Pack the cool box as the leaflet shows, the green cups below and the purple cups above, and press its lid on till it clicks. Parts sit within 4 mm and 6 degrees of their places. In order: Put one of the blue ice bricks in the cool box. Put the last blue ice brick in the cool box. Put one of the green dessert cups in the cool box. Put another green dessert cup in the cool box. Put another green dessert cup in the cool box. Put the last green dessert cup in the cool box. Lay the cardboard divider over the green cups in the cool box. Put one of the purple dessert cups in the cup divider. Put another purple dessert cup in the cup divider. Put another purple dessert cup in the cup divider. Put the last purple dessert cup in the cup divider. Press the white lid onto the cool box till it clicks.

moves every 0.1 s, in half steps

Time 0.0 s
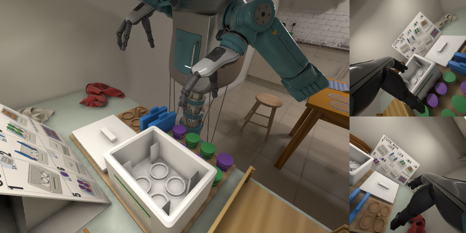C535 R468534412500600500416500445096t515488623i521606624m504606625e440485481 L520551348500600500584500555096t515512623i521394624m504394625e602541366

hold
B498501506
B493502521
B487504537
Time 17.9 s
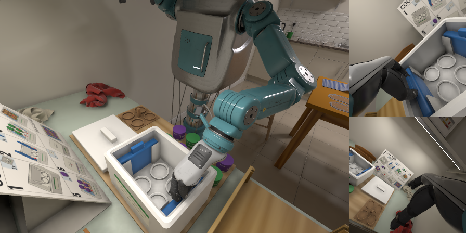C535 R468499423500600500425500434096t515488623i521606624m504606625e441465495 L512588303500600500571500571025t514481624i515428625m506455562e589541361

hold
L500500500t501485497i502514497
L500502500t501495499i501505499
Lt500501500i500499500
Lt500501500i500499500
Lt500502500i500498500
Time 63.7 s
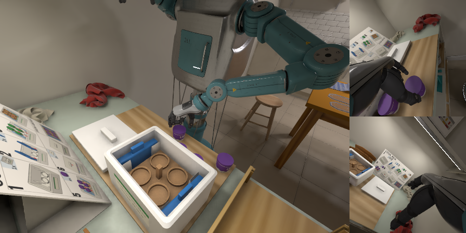C535 R468499423500600500425500434096t515488623i521606624m504606625e441465495 L513603382500599513600500502044t515494625i515413625m507456574e602527359

L497530499502500499500
L497530499i500505500
L500520500t500497500i500505500
Li500505500
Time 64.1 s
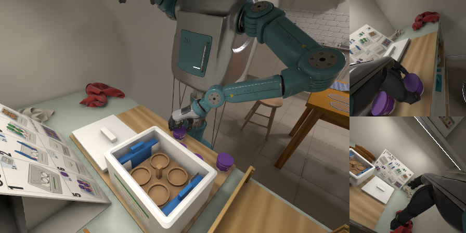C535 R468499423500600500425500434096t515488623i521606624m504606625e441465495 L513609382500599514600500502037t515490625i515420625m507456574e600529359

Li499500500
Lt500501500i500501500
Lt500496500i500506500m500500499
L500486500t500491499i501511499m500500497
L499466498500502500500t501487499i501513498
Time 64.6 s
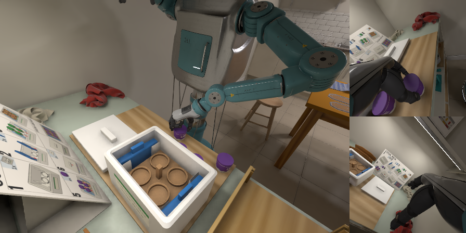C535 R468499423500600500425500434096t515488623i521606624m504606625e441465495 L513607382500599514600500502035t515490625i515422625m507456572e600529359

L496436495500506500500m500500497
L494412489500508500500t501485499i501514498m500500497
L491398478500508500500m500500497
L486396463500508500500m500500497
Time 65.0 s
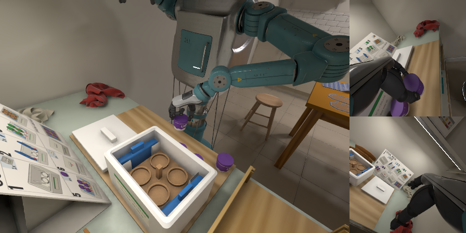C535 R468499423500600500425500434096t515488623i521606624m504606625e441465495 L511588378500599514600500497035t515489625i515422625m507456569e603521358

L477404442500510500500m500500497
L470418426500510500500
L463434411500510500500m500500497
L461446403500510500500
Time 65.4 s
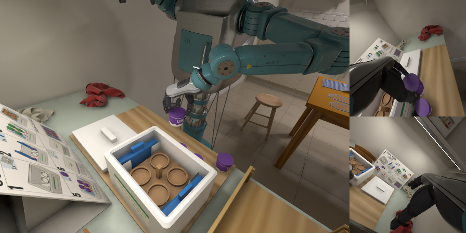C535 R468499423500600500425500434096t515488623i521606624m504606625e441465495 L505572362501599514599500490035t515489625i515422625m507456565e600516356

L459458400500510500500
L459468398500510500500m500499498e438494488
L459484400500508500500
L464496407498508501500
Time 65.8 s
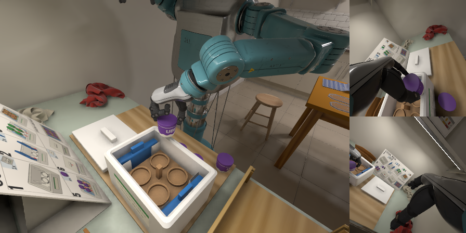C535 R468499423500600500425500434096t515488623i521606624m504606625e441465495 L497567341502599514599500483035t515489625i515422625m507455563e588515353

L475514436
L487522466497504499500
L498518486
hold
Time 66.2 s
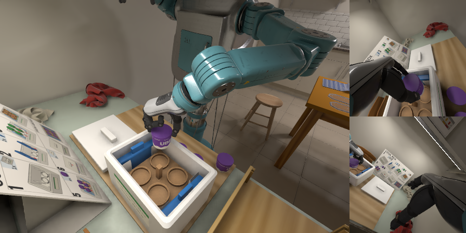C535 R468499423500600500425500434096t515488623i521606624m504606625e441465495 L495570334503599514598500480035t515489625i515422625m507455563e579517353

hold
hold
L498514501498498501500
L496530501
L496556501
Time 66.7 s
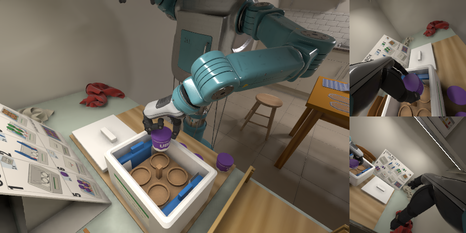C535 R468499423500600500425500434096t515488623i521606624m504606625e441465495 L495573334503599513598500481035t515489625i515422625m507455563e579519353

L497574499
L500574500
L500558500498500501500
L500540500
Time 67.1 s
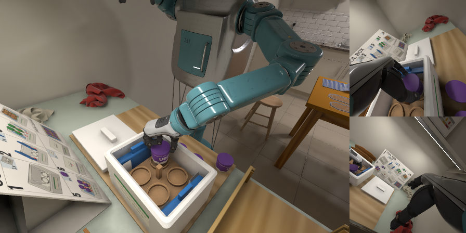C535 R468499423500600500425500434096t515488623i521606624m504606625e441465495 L494587334503599513598500481035t515489625i515422625m507455563e577525355

L500526500t500486498
L500512500
hold
hold
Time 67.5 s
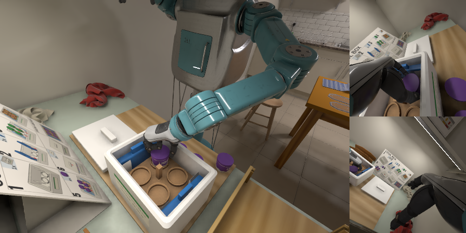C535 R468499423500600500425500434096t515488623i521606624m504606625e441465495 L494591334503599512598500481035t515489624i515422625m507455563e576527355

L500502500t500489499i501510499
Lt500496500i500504500
L500502500t500501500i500499500
Lt500501500i500499500
Lt500502500i500498500
Lt500502500i500498500
Lt500505500i500493500m500500502
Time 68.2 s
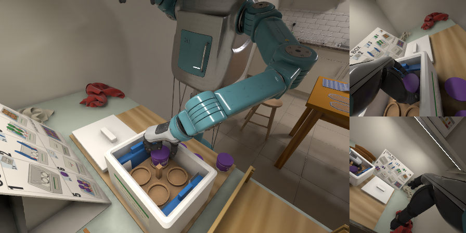C535 R468499423500600500425500434096t515488623i521606624m504606625e441465495 L494591334502599512598500481039t515492624i515420625m507455563e576527355

L500498500i500493500m500501506e497492497
L500486500t500502500
L501466502m500500506
L507440510494496500500t500499500m500500506
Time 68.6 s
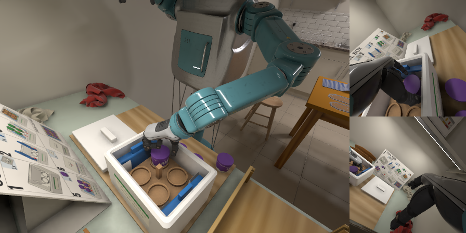C535 R468499423500600500425500434096t515488623i521606624m504606625e441465495 L494588335503599512598500481046t515495624i515413625m507456569e577525355

L519422519487490500500
L539432544482484502500
L557456568480482502500
L570486582478482503500
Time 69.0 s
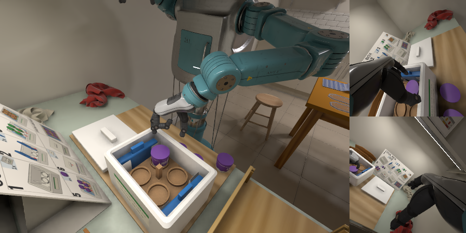C535 R468499423500600500425500434096t515488623i521606624m504606625e441465495 L502575342501600499600498491045t515495624i515413625m507456574e594516354

L572512586478482503500
L550552566484486503500
L522588535490490503500
L506608511e481532500
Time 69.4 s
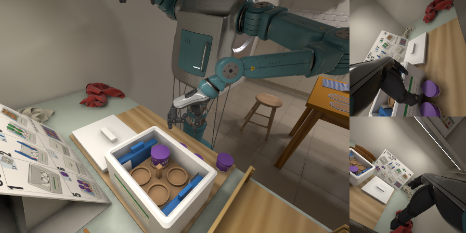C535 R468499423500600500425500434096t515488623i521606624m504606625e441465495 L512584355500599487600500502045t515495624i515413625m507456574e605517358

L501608502
L500582500
L501554502
L500526500
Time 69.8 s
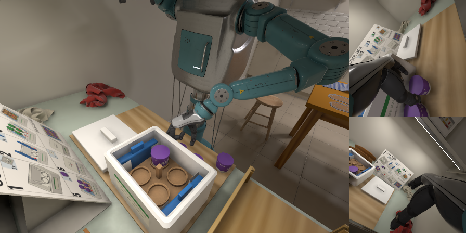C535 R468499423500600500425500434096t515488623i521606624m504606625e441465495 L512601355500599487600500502045t515495624i515413625m507456574e601523358

L500510500
hold
hold
L499514498t500499500i500501500
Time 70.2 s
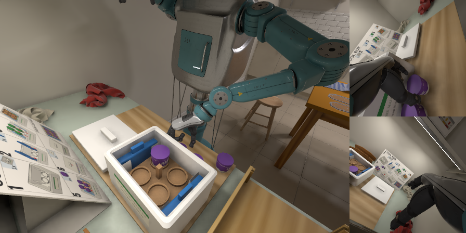C535 R468499423500600500425500434096t515488623i521606624m504606625e441465495 L512603355500599486600500502045t515495624i515413625m507456574e601524358

L499528498497500499500t500495500i500504500
L499528498
L500520500500500500500t500496500i500504500
L500510500t500496500i500505500
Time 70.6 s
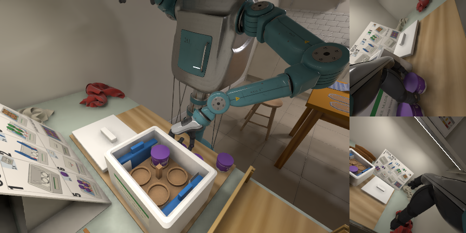C535 R468499423500600500425500434096t515488623i521606624m504606625e441465495 L512608355501599486600500502039t515490624i515417625m507456574e600526358

Lt500496500i500505500
Lt500496500i500499500
L500498500t501498500i501503500
L500488500t501493499i501509499m500500498
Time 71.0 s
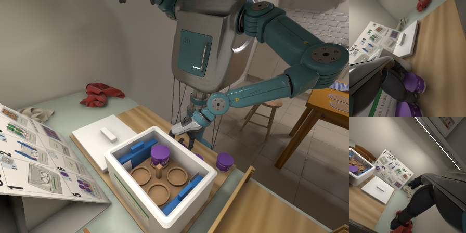C535 R468499423500600500425500434096t515488623i521606624m504606625e441465495 L512609355501599486600500502036t515488624i515418626m507456574e599527358

L500472500t501489499i502515498m500500497
L500446500t500488499m500500497
L498422501t500486499i501514499m500500497
L498408501m500500497
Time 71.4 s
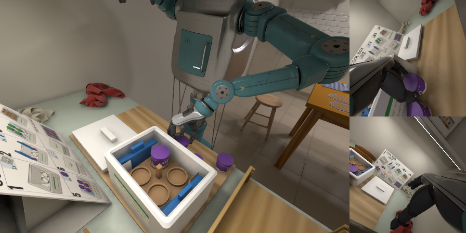C535 R468499423500600500425500434096t515488623i521606624m504606625e441465495 L512598355500599486600500502035t515488624i516421625m507456570e602522358

L500404500t501485499m500500497
L499400496500502500500m500500497
L497396490500506500500
L490400474500508500500i501514498m500500497
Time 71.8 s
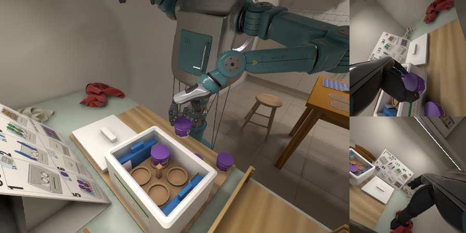C535 R468499423500600500425500434096t515488623i521606624m504606625e441465495 L512575354500599485600500500034t515487625i515420626m507456566e606515358

L481412454502510499500e489468493
L471436429502510499500
L465458410500510500500m500499498
L464480400500510500500
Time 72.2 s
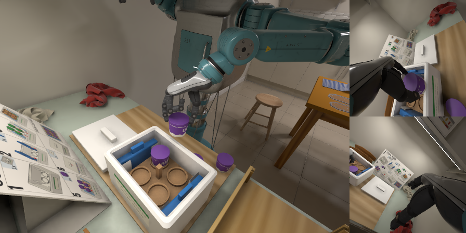C535 R468499423500600500425500434096t515488623i521606624m504606625e441465495 L506563338499599486600500493035t515488625i515421626m507455564e601510356

L463492398500510500500
L461504399498510501500
L462512401497510499500
L466522408497510499500
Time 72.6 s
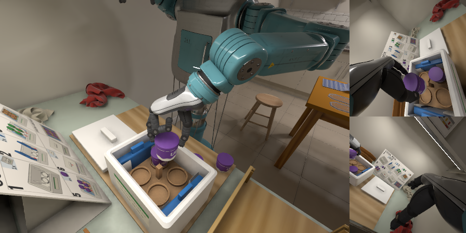C535 R468499423500600500425500434096t515488623i521606624m504606625e441465495 L498564317498599487599500485035t515488625i515421626m507455563e586513353

L471528421498508501500
L482532451498506501500
L493530477
L499518492
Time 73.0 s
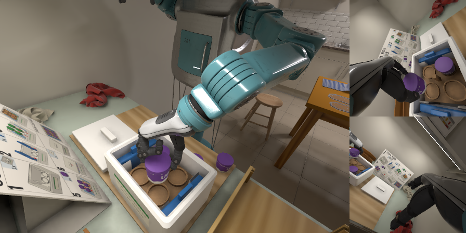C535 R468499423500600500425500434096t515488623i521606624m504606625e441465495 L495569308497599487598500481035t515488625i515421626m507455563e572516354

hold
L501502497
hold
hold
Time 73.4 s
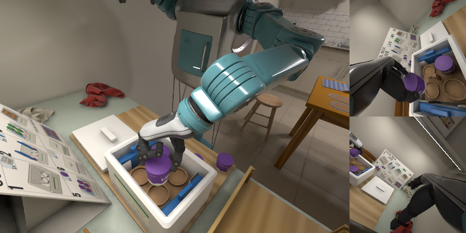C535 R468499423500600500425500434096t515488623i521606624m504606625e441465495 L495570308497599486598500481035t515488625i515421626m507455563e572517354

L500512500500502500500
L501530497
L501556497
L500572500
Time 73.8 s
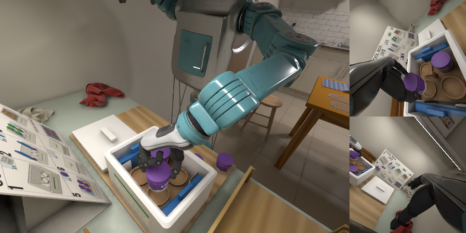C535 R468499423500600500425500434096t515488623i521606624m504606625e441465495 L495578307497599486598500480035t515488625i515421626m507455563e571520354

L500572500
L500558500e481520506
L500540500
L500524500
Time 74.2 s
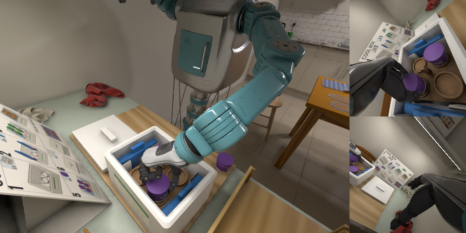C535 R468499423500600500425500434096t515488623i521606624m504606625e441465495 L495589308497599486598500480035t515488625i515421626m507455563e567525356

L500514500
hold
hold
hold
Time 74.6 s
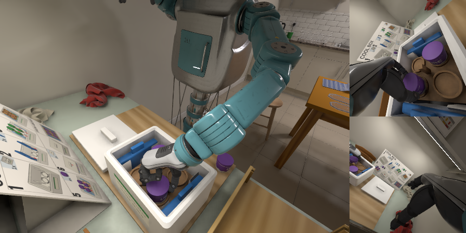C535 R468499423500600500425500434096t515488623i521606624m504606625e441465495 L495591307497599486598500480035t515488625i515421626m507455563e566526356

L500500500t501493499i500507499
L500502500t501500500i500501500
Lt500501500i500499500
Lt499501500i500498500
Lt499502500i500498500
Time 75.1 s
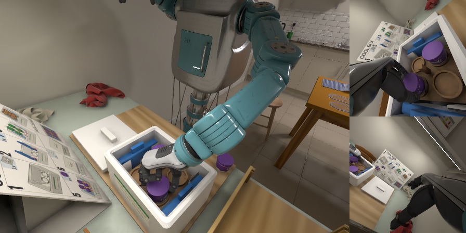C535 R468499423500600500425500434096t515488623i521606624m504606625e441465495 L495591308497599486598500480038t515490625i515418625m507455563e566526356

Lt499502500i500497500
Lt500506500i500494500m500501504
L500498500t500504500m500502507
L500488500502498499500m500502507
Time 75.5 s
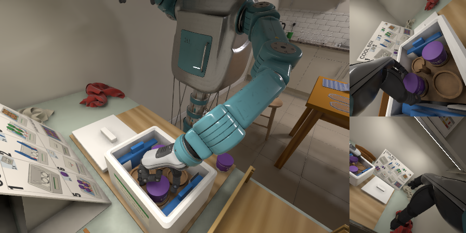C535 R468499423500600500425500434096t515488623i521606624m504606625e441465495 L495591308497599486598500480044t515494625i515413626m507456567e566526356

L502472499502494499500m500500506
L510446505504484501500m500499504
L525430513507476502500t500499500m500499503
L549432528507472502500
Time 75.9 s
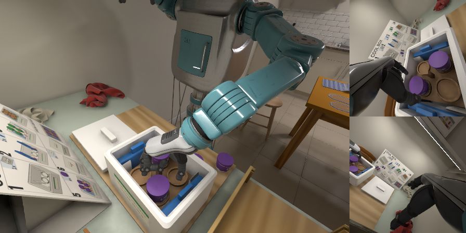C535 R468499423500600500425500434096t515488623i521606624m504606625e441465495 L498579309498599489600501493045t515495625i515412625m507456573e575521354

L572450542509468503500
L586472552511466503500
L590492557511468503500
L592506559511468503500
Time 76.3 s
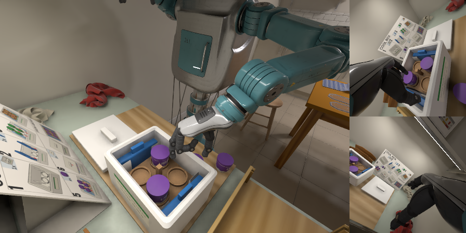C535 R468499423500600500425500434096t515488623i521606624m504606625e441465495 L514574319498600494599503514045t515494625i515412625m507456574e601515356

L592514559512468505500
L590520557512466505500
L590528557511466503500
L587536554511468503500
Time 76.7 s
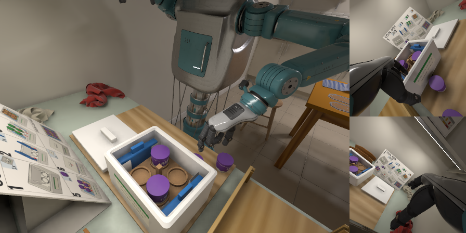C535 R468499423500600500425500434096t515488623i521606624m504606625e441465495 L535579333496600501591503541045t515494625i515412625m507456574e621510365

L583542551511468503500
L578556547511466503500
Re500500500 L570568543509466501500e534494529
L550578532509470501500
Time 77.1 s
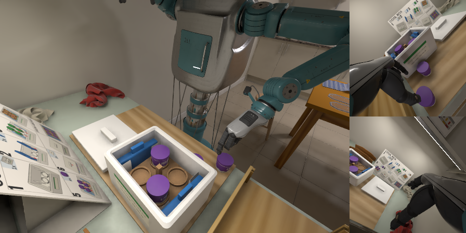C535 R468499423500600500425500434096t515488623i521606624m504606625e441465495 L550591343493600507579502561045t515494625i515412625m507456574e632506373

L531576519508474504500
L516564510507480502500
L507542502504486501500
L500520500
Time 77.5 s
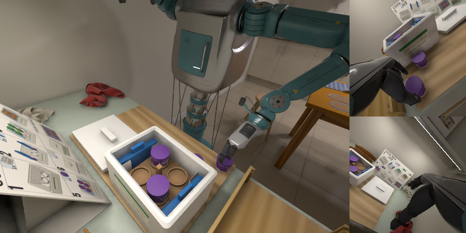C535 R468499423500600500425500434096t515488623i521606624m504606625e441465495 L553603345490599510571500571045t515494625i515412625m507456574e630509371

hold
hold
hold
L500514500t500496500i500504500
L499528498
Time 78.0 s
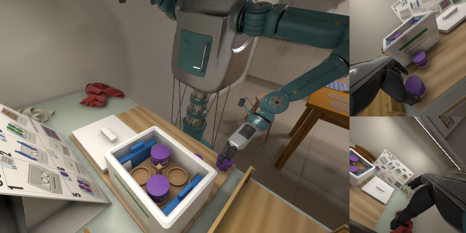C535 R468499423500600500425500434096t515488623i521606624m504606625e441465495 L553604345490599510570500571044t515493625i515413625m507456574e629510371

L499530498i500504500
L500522500500498500500t500497500i500505500
Lt500497500
Lt500497500i501500500
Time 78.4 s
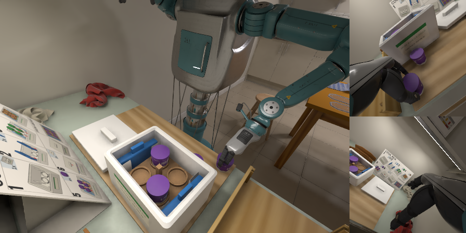C535 R468499423500600500425500434096t515488623i521606624m504606625e441465495 L553609345490599510570500571037t515489625i515418625m507456574e627511369

Lt500501500i500501500
Lt501497500i501506500
L499488498500498500500t501491499i501511499m500500497
L499470498500494500500t501487499i501514499
L495444497500486500500m500500497
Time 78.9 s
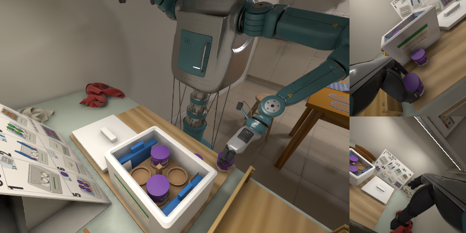C535 R468499423500600500425500434096t515488623i521606624m504606625e441465495 L553606344490599509569500573035t515488624i516420625m507456571e628510370

L489424497500480500500t501486498i501514498m500500497
L477410493500474500500m500500497
L463404491500472500500m500500497
L447410485500472500500m500500497
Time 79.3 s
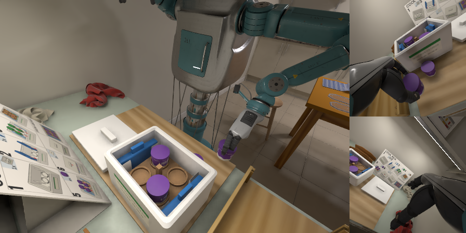C535 R468499423500600500425500434096t515488623i521606624m504606625e441465495 L548588343488599507555500584035t515488624i515421625m507456568e632507373

L434420479500472500500
L421432475500470500500t500485499m500500497
L414442473500470500500
L407450471500470500500e405508444
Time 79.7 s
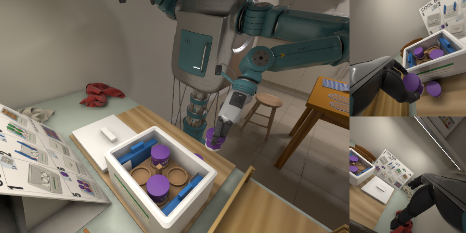C535 R468499423500600500425500434096t515488623i521606624m504606625e441465495 L535575339487599505538500592035t515488624i515421625m507456565e620510364

L404456470500470500500m500499498e391500449
L404462470498470501500
L402468470498470501500
L400472469498472501500
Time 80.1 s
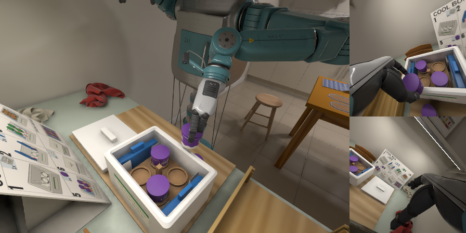C535 R468499423500600500425500434096t515488623i521606624m504606625e441465495 L513565331486599502515500599035t515488624i515421625m507455563e597510354

L398476470500472500500
L397484468500470500500e371496497
L400496469498470501500e375496509
L413516471497472499500
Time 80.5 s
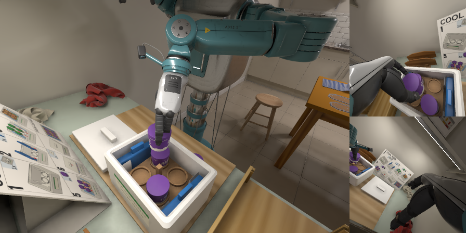C535 R468499423500600500425500434096t515488623i521606624m504606625e441465495 L492562324486599500493499600035t515488624i515421625m507455563e570509353

L432536478498476501500
L460542487498482501500
L483534493498490501500
L499520496498496501500
